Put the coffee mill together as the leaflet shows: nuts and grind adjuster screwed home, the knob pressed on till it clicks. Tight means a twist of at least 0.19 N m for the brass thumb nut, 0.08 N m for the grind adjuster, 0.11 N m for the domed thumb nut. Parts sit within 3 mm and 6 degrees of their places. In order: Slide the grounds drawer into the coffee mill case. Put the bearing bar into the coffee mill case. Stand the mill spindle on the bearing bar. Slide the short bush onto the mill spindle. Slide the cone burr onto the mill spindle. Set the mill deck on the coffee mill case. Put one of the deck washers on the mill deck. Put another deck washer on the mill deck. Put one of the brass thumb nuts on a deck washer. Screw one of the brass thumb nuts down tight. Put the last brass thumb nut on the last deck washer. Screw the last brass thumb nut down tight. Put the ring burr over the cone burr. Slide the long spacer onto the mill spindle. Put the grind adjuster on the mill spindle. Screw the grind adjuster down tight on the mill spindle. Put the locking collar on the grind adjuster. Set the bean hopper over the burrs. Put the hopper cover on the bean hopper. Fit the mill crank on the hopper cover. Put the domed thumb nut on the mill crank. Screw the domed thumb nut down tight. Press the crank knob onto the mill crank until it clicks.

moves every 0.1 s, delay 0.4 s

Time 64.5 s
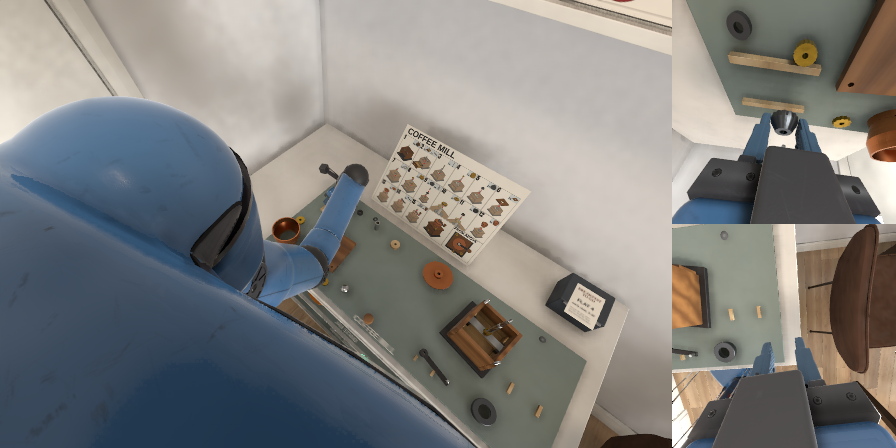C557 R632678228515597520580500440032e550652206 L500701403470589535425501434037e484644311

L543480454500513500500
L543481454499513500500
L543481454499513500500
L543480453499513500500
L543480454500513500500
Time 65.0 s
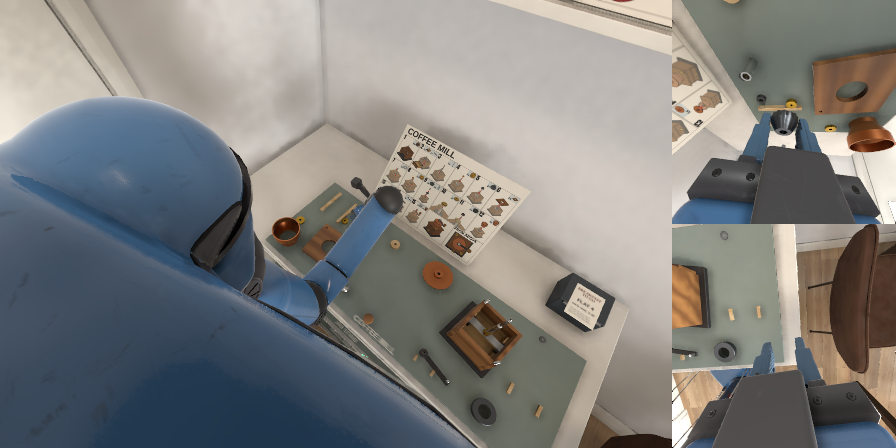C557 R632678228515597520580500440032e550652206 L524690378479589541411500455037e483649294

L544480454500513500500
L544480453499513500500
L544480453499513500500
L544480453500513499500
L544480453500513499500
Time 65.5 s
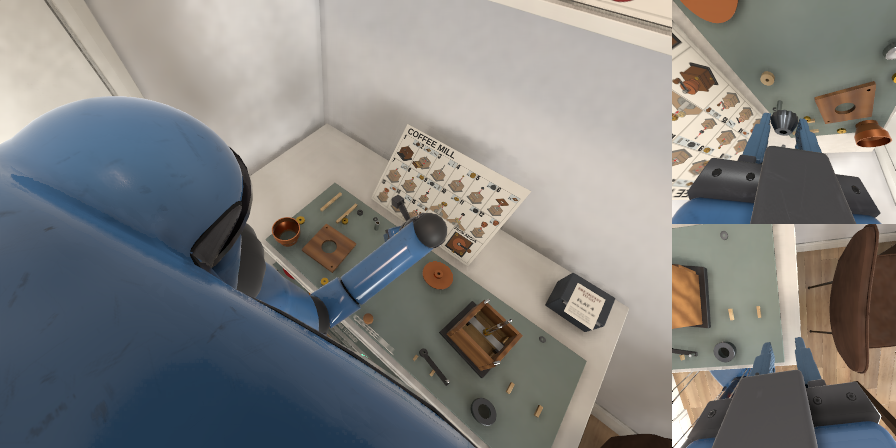C557 R632678228515597520580500440032e550652206 L548679352490589545402499479037e487649288

L544480453499513500500
L544480453499513500500
L544480453500513500500
L544482452500513500500
L543485453499513500500
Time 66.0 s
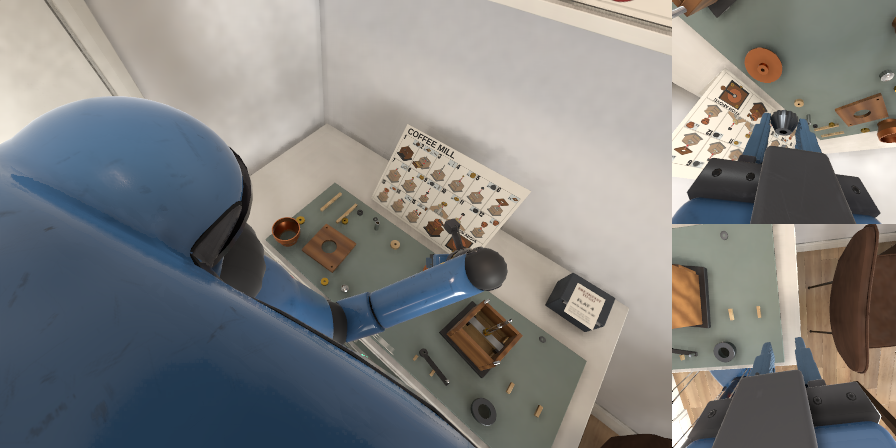C557 R632678228515597520580500440032e550652206 L572668326501589546400499504037e499646284

L538492458499512499500
L531499466500510499500
L520503478500506500500
L511504489499503500500
L504503496499502499500
